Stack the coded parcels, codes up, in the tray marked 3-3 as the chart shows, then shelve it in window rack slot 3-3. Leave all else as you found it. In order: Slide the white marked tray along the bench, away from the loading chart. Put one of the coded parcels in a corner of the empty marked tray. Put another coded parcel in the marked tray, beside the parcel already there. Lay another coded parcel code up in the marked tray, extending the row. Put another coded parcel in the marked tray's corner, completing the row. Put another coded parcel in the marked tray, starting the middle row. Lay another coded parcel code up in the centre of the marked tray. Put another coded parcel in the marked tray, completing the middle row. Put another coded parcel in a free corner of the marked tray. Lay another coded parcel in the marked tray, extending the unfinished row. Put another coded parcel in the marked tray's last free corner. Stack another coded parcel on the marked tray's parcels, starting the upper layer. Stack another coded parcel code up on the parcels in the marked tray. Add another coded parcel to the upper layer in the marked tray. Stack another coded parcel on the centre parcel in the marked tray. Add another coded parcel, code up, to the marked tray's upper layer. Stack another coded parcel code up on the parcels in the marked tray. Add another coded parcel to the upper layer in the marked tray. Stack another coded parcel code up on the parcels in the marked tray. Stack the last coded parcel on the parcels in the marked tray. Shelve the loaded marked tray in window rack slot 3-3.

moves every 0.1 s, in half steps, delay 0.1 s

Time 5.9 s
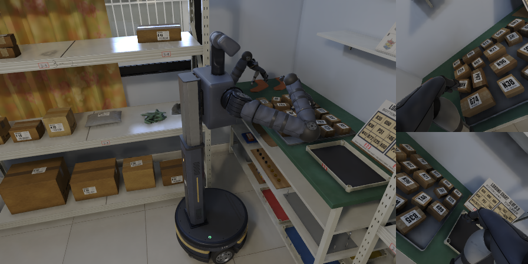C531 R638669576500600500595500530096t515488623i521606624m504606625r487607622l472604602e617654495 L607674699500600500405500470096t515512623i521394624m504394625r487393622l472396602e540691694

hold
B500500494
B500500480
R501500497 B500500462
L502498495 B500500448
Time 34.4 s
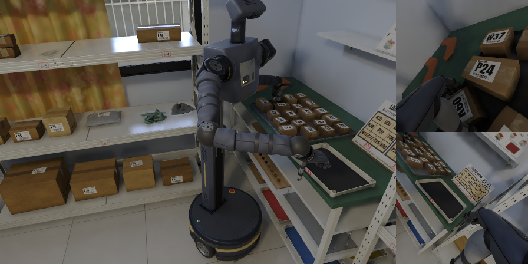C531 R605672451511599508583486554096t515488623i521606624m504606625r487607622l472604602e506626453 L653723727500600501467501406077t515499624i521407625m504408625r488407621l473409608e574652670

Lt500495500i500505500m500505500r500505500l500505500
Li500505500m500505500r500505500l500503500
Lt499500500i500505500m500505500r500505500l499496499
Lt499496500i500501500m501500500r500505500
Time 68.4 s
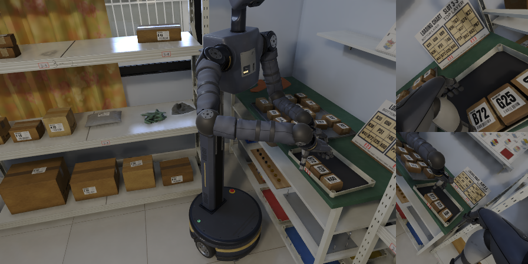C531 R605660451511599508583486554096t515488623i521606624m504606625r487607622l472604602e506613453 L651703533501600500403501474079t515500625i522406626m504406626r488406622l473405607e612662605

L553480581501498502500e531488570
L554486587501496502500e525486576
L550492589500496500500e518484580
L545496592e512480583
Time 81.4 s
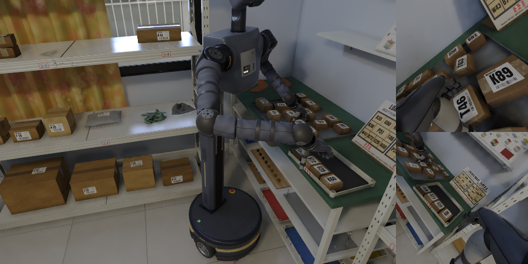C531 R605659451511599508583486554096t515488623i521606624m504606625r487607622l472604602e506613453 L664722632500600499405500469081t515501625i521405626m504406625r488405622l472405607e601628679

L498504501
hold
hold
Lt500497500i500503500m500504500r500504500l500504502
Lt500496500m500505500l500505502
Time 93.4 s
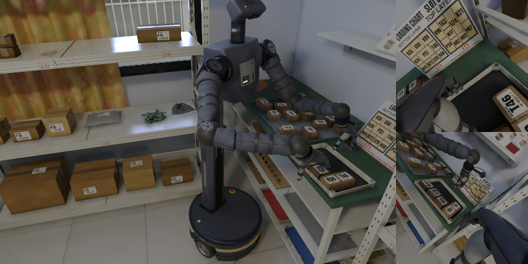C531 R605672451511599508583486554096t515488623i521606624m504606625r487607622l472604602e506626453 L677696523479597493406478476085t515503625i521403626m504403625r488403622l473405607e634662593

L518498605501500497500e503508595
L518500605502502496500
R500498500 L521500605502502496500
L521502605501500497500
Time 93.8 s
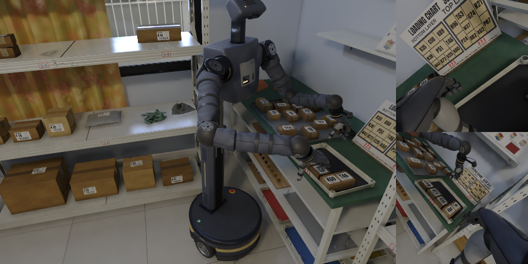C531 R605672451511599508583486554096t515488623i521606624m504606625r487607622l472604602e505626453 L682695549482598495405481477085t515503625i521403626m504403625r488403622l473404607e634664620

L518504605501500497500
L518504605501502497500
L518504605502502496500
L518504605502502496500
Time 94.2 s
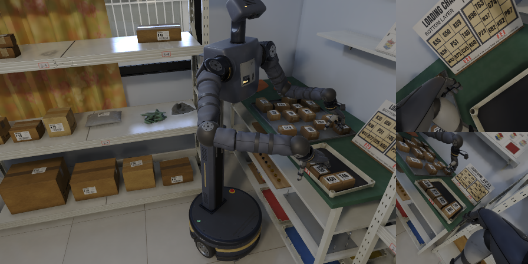C531 R605672451511599508583486554096t515488623i521606624m504606625r487607622l472604602e506626453 L686696573484599495404483478085t515503625i521403626m504403625r488403622l473404607e630660641

L520504604501502497500
L520504604500500496500
L518506605502500495500
L518506605
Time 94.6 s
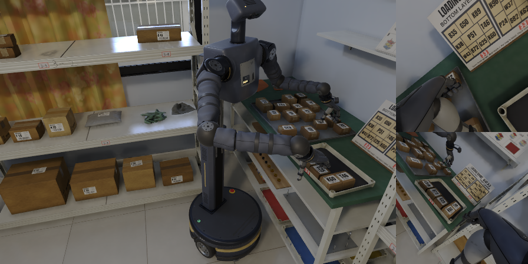C531 R605672451511599508583486554096t515488623i521606624m504606625r487607622l472604602e506626453 L691697596487599496403487478085t515503625i521403626m504403625r488403622l473404607e623652660

L518506605501502497500
L518506605502502496500
L518506605502500496500
L518508605502500495500
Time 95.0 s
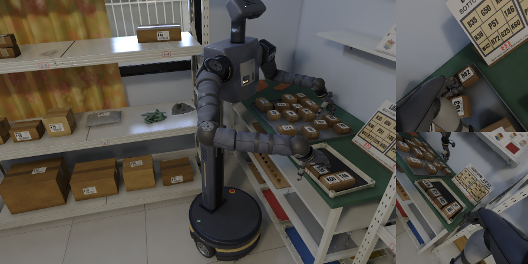C531 R605672451511599508583486554096t515488623i521606624m504606625r487607622l472604602e506626453 L695698619489599497403489479086t515503625i521403626m504403625r488403622l473404607e614645672

L518510605
L517508603502502496500
L519508602502502496500
L520510604500502496500
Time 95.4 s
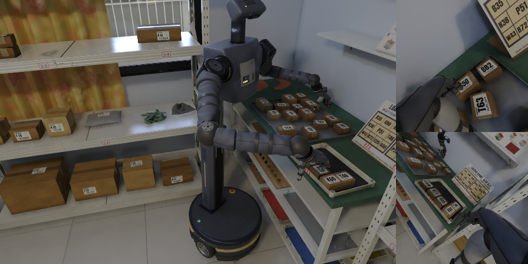C531 R605672451511599508583486554096t515488623i521606624m504606625r487607622l472604602e506626453 L698700640492600498402492480086t515503625i521403626m504403625r488403622l473404607e608642677

L518510605500500496500
L518510605502500496500
L518512605502502496500
L517512603502502495500e505476513
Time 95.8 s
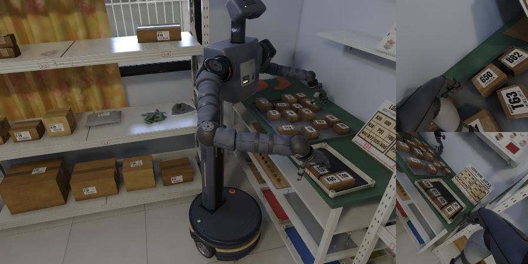C531 R605672451511599508583486554096t515488623i521606624m504606625r487607622l472604602e506626453 L703702663495600498402494481086t515503625i521403626m504403625r488403622l473404607e605637680

L517514603
L519514602502500496500
L519516598502500496500
L515516588502502496500
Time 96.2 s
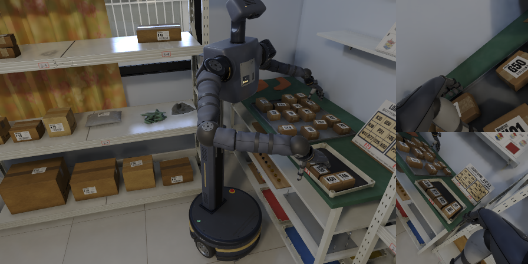C531 R605672451511599508583486554096t515488623i521606624m504606625r487607622l472604602e506626453 L707705689498600499402498482085t515503625i521403626m504403625r488403622l473404607e609632682

L511512568
L508508546501500497500
L504504523
hold
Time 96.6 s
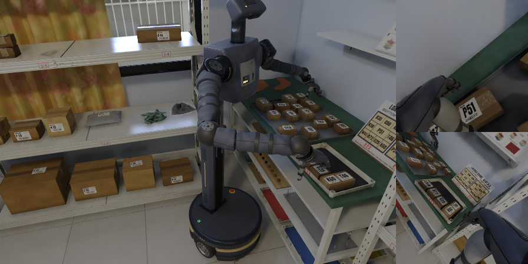C531 R605672451511599508583486554096t515488623i521606624m504606625r487607622l472604602e506626453 L710708703500600499401500483085t515503625i521403626m504403625r488403622l473404607e614633680

hold
L500500500
hold
L500502500
L500518500
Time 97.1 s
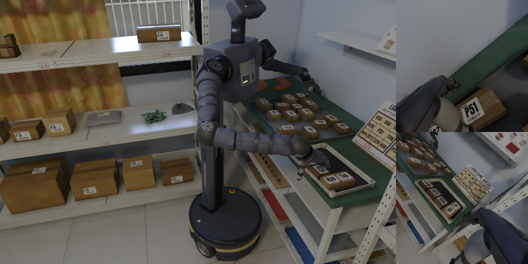C531 R605672451511599508583486554096t515488623i521606624m504606625r487607622l472604602e506626453 L710708703500600500401500483085t515503625i521403626m504403625r488403622l473404607e614633680

L503536501
L502546499
L502546499
L500542500
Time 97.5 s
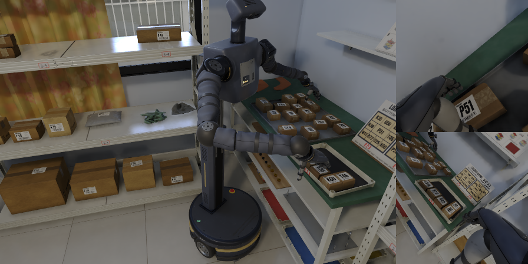C531 R605672451511599508583486554096t515488623i521606624m504606625r487607622l472604602e506626453 L710716703500600500401500483085t515503625i521403626m504403625r488403622l473404607e617637677

L500532500
L500520500
L500512500
hold
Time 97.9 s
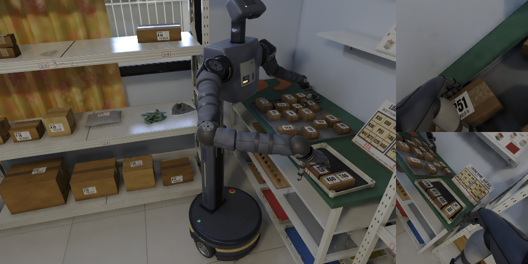C531 R605672451511599508583486554096t515488623i521606624m504606625r487607622l472604602e506626453 L710723703500600500401500483085t515503625i521403626m504403625r488403622l473404607e620641672

hold
Lt500497500i500504500m500504500r500504500l500504502
Lt500496500m500505500l500505502
Li500504500m500505500r500504500l500505502
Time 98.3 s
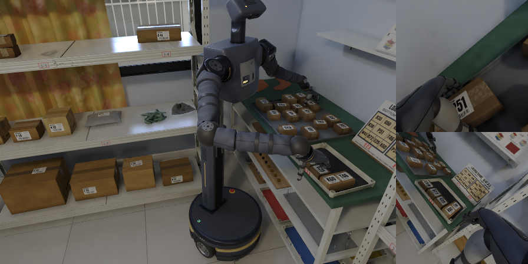C531 R605672451511599508583486554096t515488623i521606624m504606625r487607622l472604602e506626453 L710723703500600500401500483080t515501625i521406626m504406625r488406622l473408608e620642672

Lt500497500i500504500m500505500r500504500l500505501
Lt500497500i500505500m500505500r500504500l500504500
Lt500497500m500505500r500504500l499504500
Lt500502500i500504500m500505500r500505500l499499500
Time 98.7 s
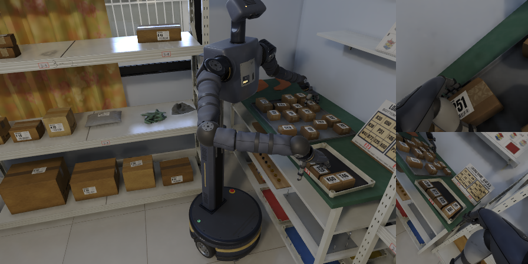C531 R605672451511599508583486554096t515488623i521606624m504606625r487607622l472604602e506626453 L710723703500600500401500483072t515499625i521411625m504412625r488410622l473414609e620641672

Li500505500m500501500r500505500l500498500
Lm500499500r500505500
Li501500500r500505500
Lt500494501i500501500m500502500l500501500
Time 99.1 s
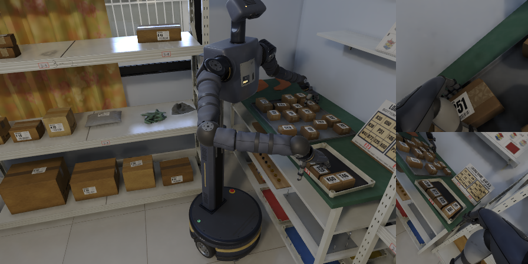C531 R605672451511599508583486554096t515488623i521606624m504606625r487607622l472604602e506626453 L710723703500600500401500483074t515502625i521414625m504412625r488416622l473412609e620641672

Lt500487501i500504500m500504500r500501500
Lt500484501i499507500m500505500r500502500
L500496500l500501500
L500488500i500508500m500504500
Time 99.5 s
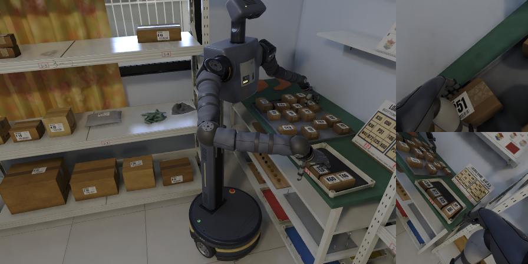C531 R605672451511599508583486554096t515488623i521606624m504606625r487607622l472604602e506626453 L710722703500600500401500483069t516498625i521414625m504414625r487415622l473413609e620641672

L499468503m500504499
L498446501l500501500
L496426489
L494416473
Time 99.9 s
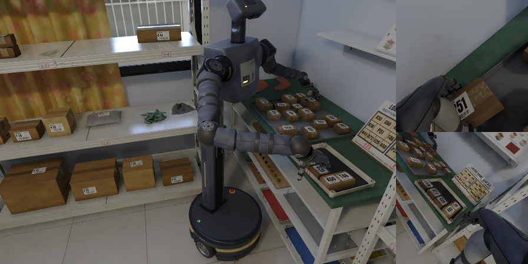C531 R605672451511599508583486554096t515488623i521606624m504606625r487607622l472604602e506626453 L710714703500600500402500483069t516499625i521415626m504415625r487416622l473414609e617638676

L488436442
L480464412500498500500
L477482398
L477490395
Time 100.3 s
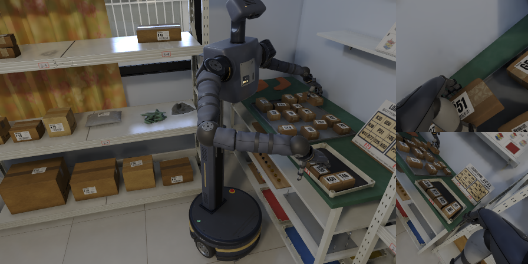C531 R605672451511599508583486554096t515488623i521606624m504606625r487607622l472604602e506626453 L706702685500600501402500482069t516499625i521415626m504415625r487416622l473415609e605632683

L479494395498498501500
L479494395e487524489
L477496395e493524488
L475498395498498501500e497530483
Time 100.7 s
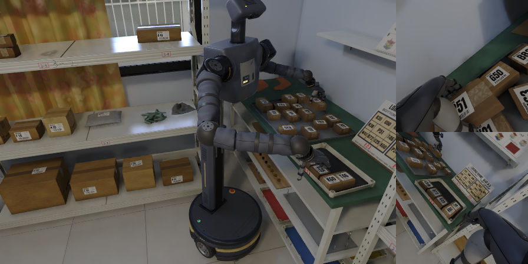C531 R605672451511599508583486554096t515488623i521606624m504606625r487607622l472604602e506626453 L701701662500600500402500481069t516499625i521415626m504415625r487416622l473415609e602637681

L477498395e502532478
L477498395500498500500e509532474
L477500395e515532473
L477500395e518534471
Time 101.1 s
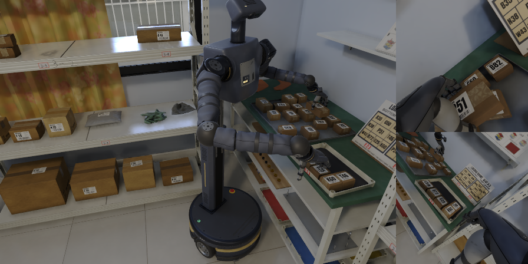C531 R605672451511599508583486554096t515488623i521606624m504606625r487607622l472604602e506626453 L697700641500600501402500479069t516499625i521415626m504415625r487416622l473415609e602643677

L477500395498498501500t498487500l500501500e521536465
L477500395e526536460
L476500396
L477502398
